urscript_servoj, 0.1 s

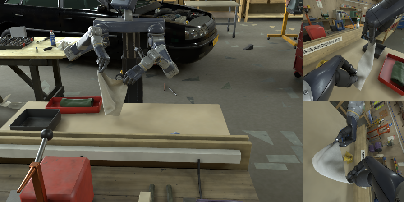R joints 24 90 -55 76 65 -87 -20, 613 -105 1160, 29 -29 -91, 56 82 -9, 0, tips 15 46 124, 26 47 124, 4 51 126, -10 43 56, -22 42 51. L joints 20 65 -38 69 76 -83 11, 585 33 1080, -30 -52 -80, -86 51 -1, 0, tips 15 -39 125, 24 -48 125, 6 -47 125, -10 -43 56, -22 -42 51. Torso joints 591. Base. Camera 2263 274 1744, -90 -4 -43, -4 100 -1
servoj([0.4116, 1.5631, -0.9617, 1.3224, 1.1272, -1.5249, -0.3469]) # right
rq_move(255) # right
set_thumb([0.015, 0.046, 0.124]) # right
set_index([0.026, 0.047, 0.124]) # right
set_middle([0.004, 0.051, 0.126]) # right
set_ring([-0.010, 0.043, 0.056]) # right
set_little([-0.022, 0.042, 0.051]) # right
servoj([0.3568, 1.1381, -0.6709, 1.2001, 1.3236, -1.4406, 0.1965]) # left
rq_move(255) # left
set_thumb([0.015, -0.039, 0.125]) # left
set_index([0.024, -0.048, 0.125]) # left
set_middle([0.006, -0.047, 0.125]) # left
set_ring([-0.010, -0.043, 0.056]) # left
set_little([-0.022, -0.042, 0.051]) # left
set_torso([0.591])
set_base([0.000, 0.000, 0.0000])

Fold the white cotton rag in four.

servoj([0.3909, 1.5725, -0.9791, 1.2689, 1.1210, -1.5228, -0.2580]) # right
set_thumb([0.019, 0.071, 0.110]) # right
set_index([0.019, 0.035, 0.119]) # right
set_middle([0.005, 0.037, 0.118]) # right
set_ring([-0.010, 0.042, 0.056]) # right
servoj([0.3525, 1.2010, -0.6818, 1.1528, 1.3149, -1.4678, 0.1405]) # left
set_thumb([0.019, -0.067, 0.112]) # left
set_index([0.019, -0.035, 0.119]) # left
set_middle([0.005, -0.035, 0.118]) # left
set_little([-0.021, -0.041, 0.051]) # left
set_base([0.000, 0.000, -0.0002])
